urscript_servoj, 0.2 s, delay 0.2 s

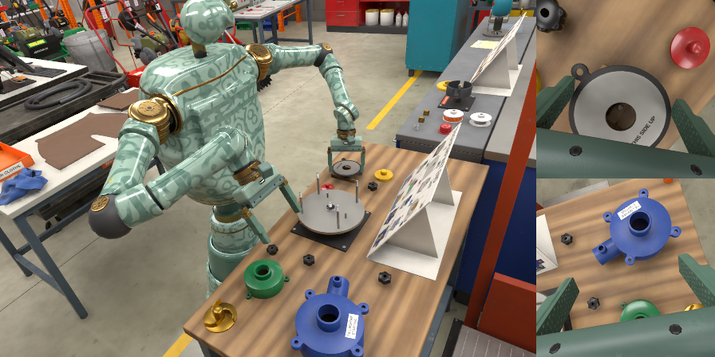R joints 68 62 -58 131 -160 111 29, 459 -270 1142, 54 -4 -84, -7 -100 0, 110. L joints 62 73 -95 116 -125 58 -37, 346 311 898, 9 -23 -97, -92 -38 0, 106. Torso joints 427. Base. Camera 864 -778 1717, -53 63 -57, 82 56 -13
servoj([1.1824, 1.0742, -1.0152, 2.2835, -2.7998, 1.9449, 0.4996]) # right
rq_move(0) # right
servoj([1.0802, 1.2749, -1.6623, 2.0168, -2.1863, 1.0071, -0.6433]) # left
rq_move(10) # left
set_torso([0.427])
set_base([0.000, 0.000, 0.0000])

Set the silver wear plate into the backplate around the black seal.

servoj([1.1820, 1.0747, -1.0145, 2.2823, -2.7986, 1.9435, 0.4989]) # right
servoj([1.2649, 1.2928, -1.5947, 2.1954, -2.1683, 1.2794, -0.6161]) # left
rq_move(33) # left
set_base([0.000, 0.000, -0.0002])
